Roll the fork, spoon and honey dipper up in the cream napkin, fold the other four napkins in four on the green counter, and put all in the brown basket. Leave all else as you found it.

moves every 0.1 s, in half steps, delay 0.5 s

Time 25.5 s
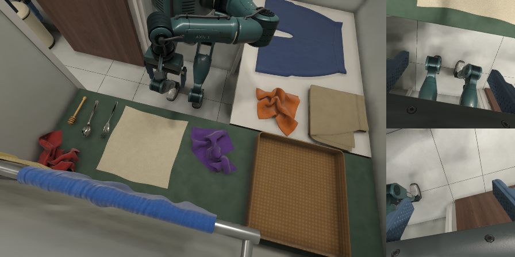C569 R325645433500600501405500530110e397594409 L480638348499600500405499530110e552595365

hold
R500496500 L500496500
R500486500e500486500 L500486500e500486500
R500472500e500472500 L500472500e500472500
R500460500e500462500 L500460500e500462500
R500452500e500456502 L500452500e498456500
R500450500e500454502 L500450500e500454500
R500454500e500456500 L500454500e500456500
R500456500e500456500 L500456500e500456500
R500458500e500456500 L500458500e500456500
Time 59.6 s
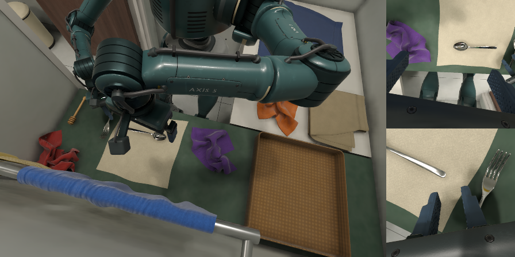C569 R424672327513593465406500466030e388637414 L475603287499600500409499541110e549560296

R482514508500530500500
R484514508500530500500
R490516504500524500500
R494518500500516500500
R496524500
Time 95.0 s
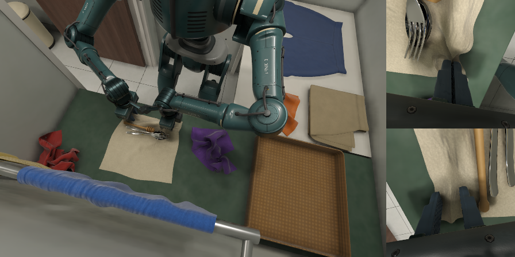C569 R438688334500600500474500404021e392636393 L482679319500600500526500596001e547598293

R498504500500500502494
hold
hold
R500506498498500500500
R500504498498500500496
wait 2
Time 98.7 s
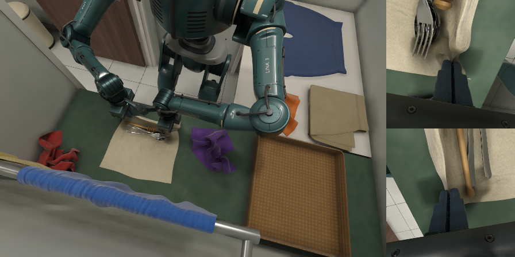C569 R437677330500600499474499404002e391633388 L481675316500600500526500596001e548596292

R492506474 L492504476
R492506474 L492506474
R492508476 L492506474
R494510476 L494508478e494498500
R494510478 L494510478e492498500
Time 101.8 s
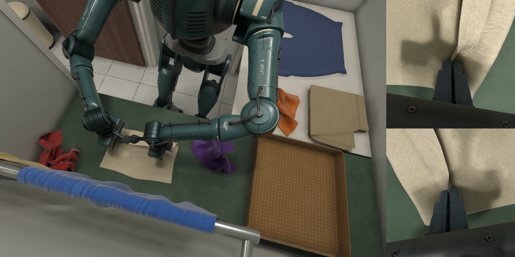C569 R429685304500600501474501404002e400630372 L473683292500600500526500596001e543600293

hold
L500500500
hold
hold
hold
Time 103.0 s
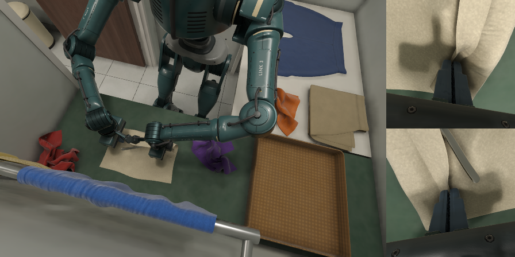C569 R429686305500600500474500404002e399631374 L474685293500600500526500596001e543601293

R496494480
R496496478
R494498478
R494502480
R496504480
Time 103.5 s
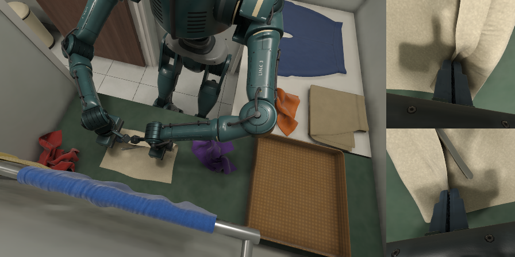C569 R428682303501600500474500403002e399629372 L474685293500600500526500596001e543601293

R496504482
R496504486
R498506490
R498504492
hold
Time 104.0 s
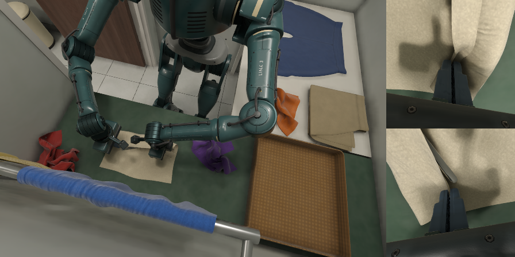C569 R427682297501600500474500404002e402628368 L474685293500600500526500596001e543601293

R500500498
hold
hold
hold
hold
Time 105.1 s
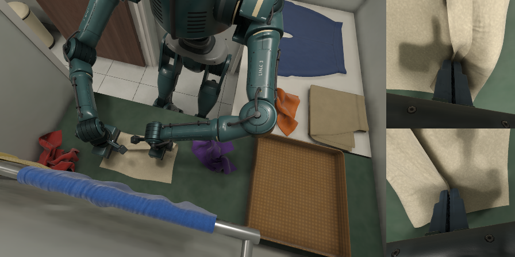C569 R427683295501600500474500404002e404627366 L474685293500600500526500596001e543601293

R506506488
R506508490
R504510492
R502512496
R504510498
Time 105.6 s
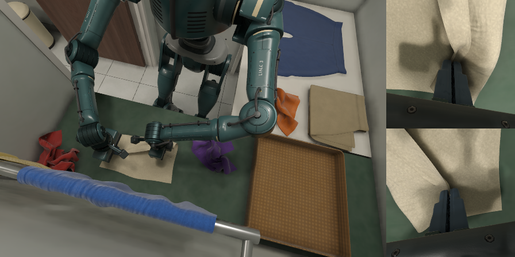C569 R428684290500600500473500404002e407626362 L474685293500600500526500596001e543601293

R504510498
hold
hold
hold
R500500504
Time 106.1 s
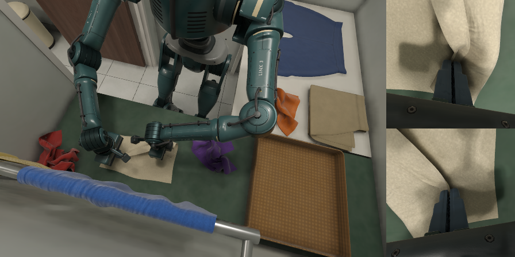C569 R429686289500600500473500404002e410626360 L474685293500600500526500596001e543601293

R500500508
R502500512
R504500514
R504502514
R504502514
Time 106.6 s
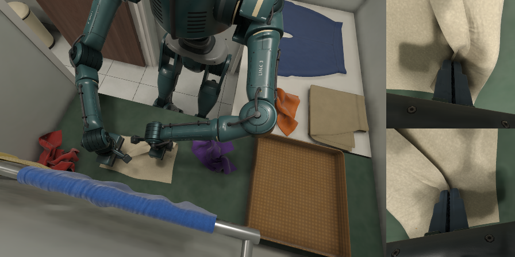C569 R430687288500600500473500404002e410626361 L474685293500600500526500596001e543601293

R504500516
R504500516
R504500516
R504500516
R504500514
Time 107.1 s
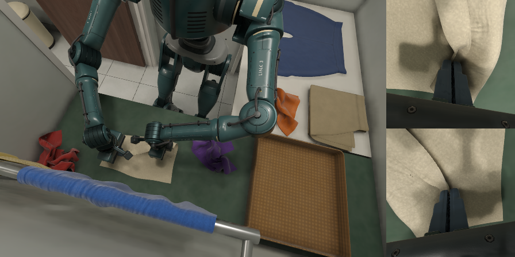C569 R430687292500600500473500404002e408628363 L474685293500600500526500596001e543601293

R504502514
R502502514
R502500512
R502500508
R502500506
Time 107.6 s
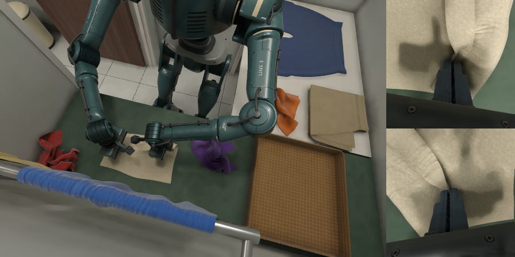C569 R431687296500600500473500404002e406630366 L474685293500600500526500596001e543601293

hold
hold
hold
R498500502500498500500
R496500504
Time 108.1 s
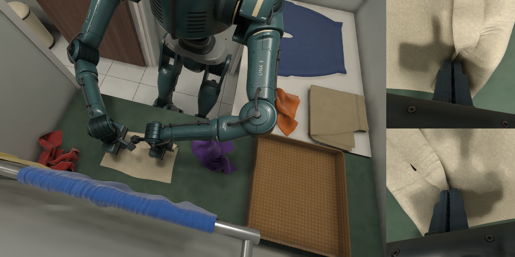C569 R432687299500600500473500404002e404631368 L474685293500600500526500596001e543601293

R492502506
R490502506
R490500506
R492500506
R492502504
R494502504
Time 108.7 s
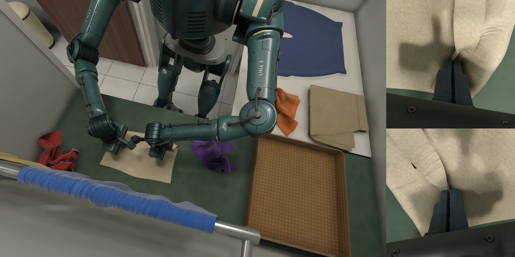C569 R432687300500600500474500403002e403631369 L474685293500600500526500596001e543601293

hold
hold
hold
hold
hold
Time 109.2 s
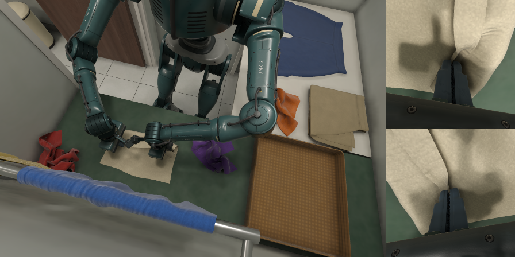C569 R429687301500600500474500403002e402631371 L474685293500600500526500596001e543601293

hold
R500500498502500500510 L500502500500500500510
R500500498502500500508 L500500500500500500508
R498498496 L498500498
R498496496 L498498496500500500504
R498492494500500500503 L498494494
R498486494500500500505 L498488494
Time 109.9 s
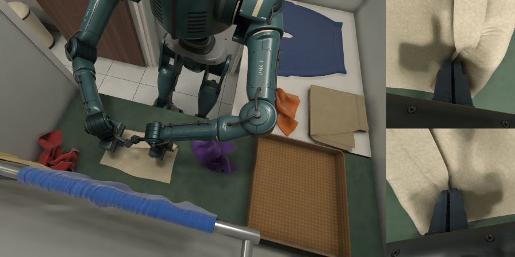C569 R429687301500600500474500403004e402631371 L474685293500600500526500596007e543601293

R498478494 L498478494
R498472494500500500508 L498470494500500500509
R498472490 L496472488
R496476484500500500513 L496478480500500500514e500484498
R492482472 L492484466e490484498
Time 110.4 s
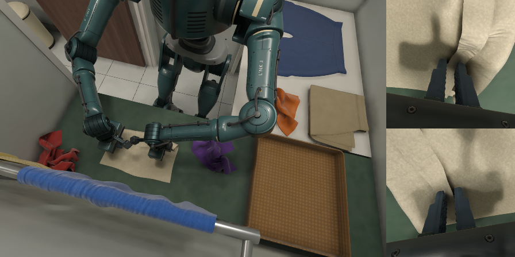C569 R428686300500600501474501403015e402630369 L473684292500600500526500596013e543601293

R490486458500500500514 L488486452500500500515
R488490456 L488492448
R488494458 L490496450
R490504464 L490506458
R490510470 L490514464
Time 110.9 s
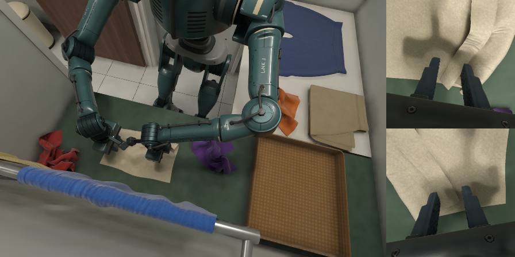C569 R427679296500600501474501403036e403626366 L472677287500600500526500596035e542596293

R492516476 L492518470
R494518480 L494520474
R496518486 L496518482
R496512492 L498512488
R498506496 L498506496
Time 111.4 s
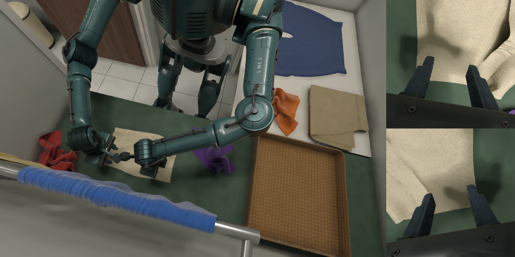C569 R424679285500600501474501403046e409622358 L469678275500600500526499596046e537598293

hold
hold
hold
R500504502 L500504500
R502508504 L500508500
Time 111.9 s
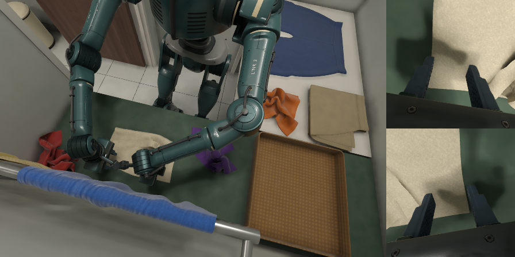C569 R423682282500600501474501403046e413621355 L468681270500600500526500596046e534601295

R502512506498500500500 L502512502
R502516506 L502514504498500500500
R500516506 L502516504
R500512504 L502514504
R500510502 L500510502
R502506502500502500500 L500506502
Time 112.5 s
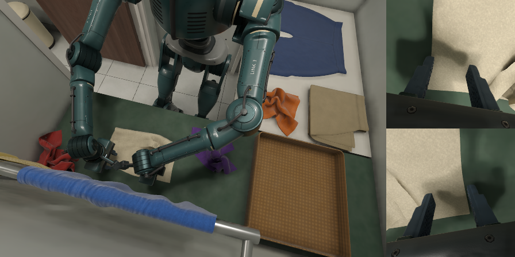C569 R424684282500600501474501403046e412622356 L468683271500600500526500596046e534602295

R502504502
hold
hold
hold
L500502500
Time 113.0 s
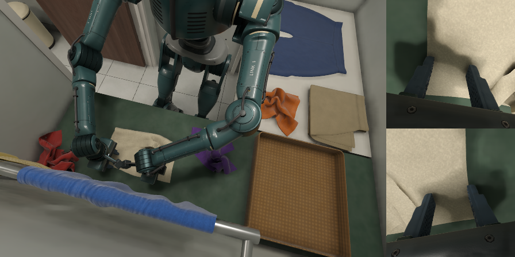C569 R424687284500600500474500404046e412624357 L468686271500600499526501596046e534604295

R500502500 L500504500
R500506500 L500506500
R500508500 L500508500
R500508500
R500506498
R500508498500500500494 L500508500500500500493
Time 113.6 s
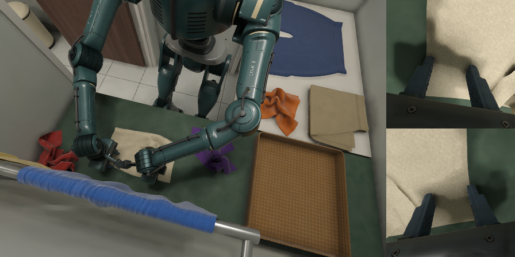C569 R424687284500600500473500404046e412624357 L468686272500600499526501596046e534604295

hold
L500506500
hold
R498508500498500500495 L500508500500500500496
hold
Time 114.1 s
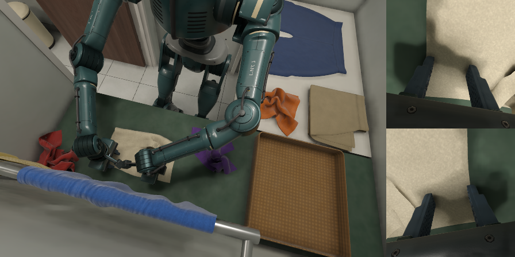C569 R424688284500600500473500404044e413624357 L468687272500600499526501596042e534604295

R498506500
L502506500
R498508500500500500495 L502506500500500500495
hold
L500508498
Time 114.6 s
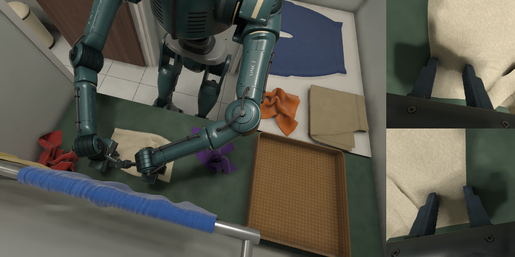C569 R424688284500600500473500404035e413624357 L468687272500600499526501596035e534604295

hold
R498506498500500500495 L502508498500500498495
hold
R500508498 L502506500
hold
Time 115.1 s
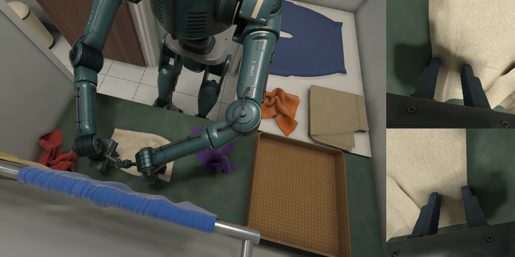C569 R424688284500600500473500404030e413624357 L468687272499600499527501596030e535604295

R500508500498500502495 L500508500500500500494
hold
R498506500500500500500
hold
R500508500500500500495 L502508500500500500496
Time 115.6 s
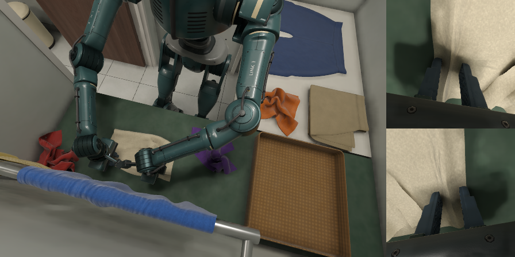C569 R424688284500600500473500404025e413624357 L468687272500600499527501596026e534604295

hold
L502506500
hold
R498508500500500500495 L502508500502500498494
hold
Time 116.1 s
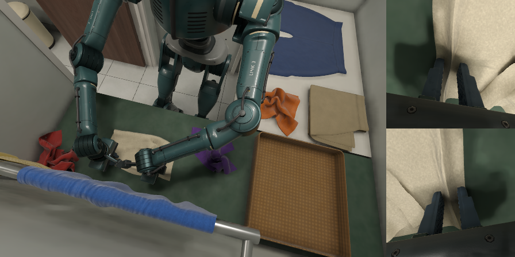C569 R424688284500600500473500404016e413624357 L468687272499600499527501596016e535604295

hold
L502508500
R498506500500500500495 L502508500500500500495
R498506500500500500495 L502508500500500500495
R500508500500500500495
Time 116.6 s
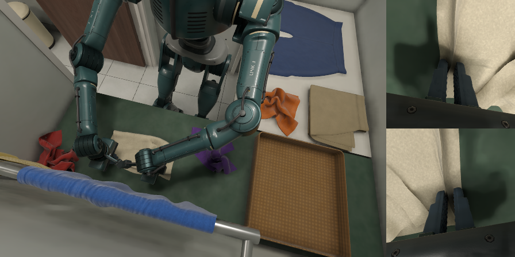C569 R424688284500600500473499404011e413624357 L468687272500600500527500596010e534604295

hold
hold
hold
hold
hold
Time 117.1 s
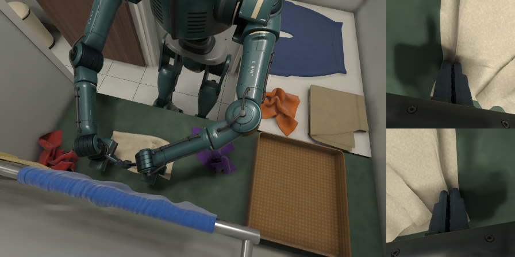C569 R424688284500600499473499404002e413624357 L468687271499600499527501596002e535604295

hold
hold
hold
hold
R500506500
hold
R500508500
hold
hold
hold
L502510502
R500506500
L502508502
R500508500
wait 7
R500506500
hold
R500508500
hold
hold
hold
L502510502
hold
L502508502
hold
hold
hold
R500506500
hold
R500508500
hold
hold
hold
hold
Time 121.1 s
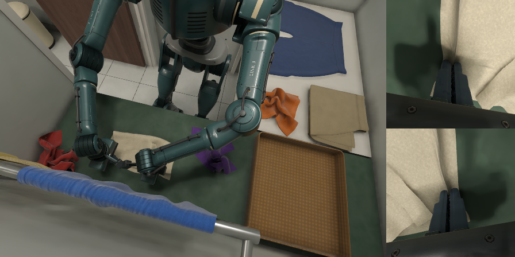C569 R424688284500600499473499404002e413624357 L468687271499600499527501596002e535604295

hold
hold
R500506500 L502510502
hold
R500508500 L502508502
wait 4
R500506500
R500504500 L502506502502498498500
R500502502 L502504504
R500498502 L502500504502500498500
R500492504502500500500 L502496504
R500484504 L502488504
R500480506 L502478506
R502478508 L504474508
R504476510 L504472510
R504478510 L504472510
R502478510 L504474512
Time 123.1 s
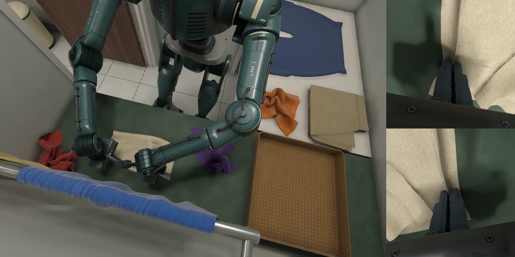C569 R424687285500600500473500404002e412624358 L469685272500600500526500597002e535604295

R504478512 L504474516
R504478516 L504472518
R504480518 L506474520e512480496
R506482518 L506478520e508478496
R506486520 L508482522e508484496
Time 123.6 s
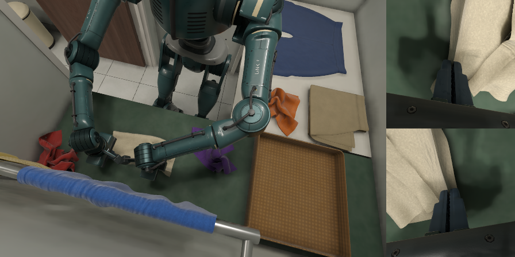C569 R425680287500600500473500404002e408624360 L470678275500600500526500597002e538599293

R506490522 L508488524
R508490524 L508490526
R508492528 L508492528
R510494530 L510494528
R510496530 L510494530
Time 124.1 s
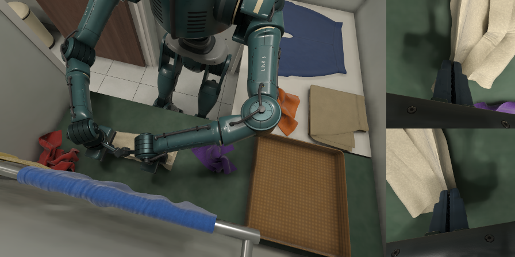C569 R426675292499600500473500404002e404624363 L471671281500600500526500597002e542594292

R510498530 L510496530
R508500530 L508500530
R508502530 L508504530
R508506530 L510508530
R510510528 L510510528
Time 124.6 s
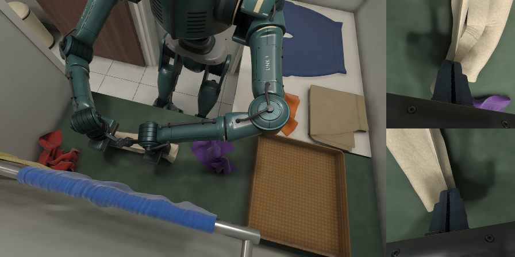C569 R429673299499600500473500404002e401626368 L474669288500600500526500596002e546593292

R510512528 L508512528
R508512528 L508512528
R508512526500500498500 L508512526
R508512524 L508512526
R506512524 L508514526
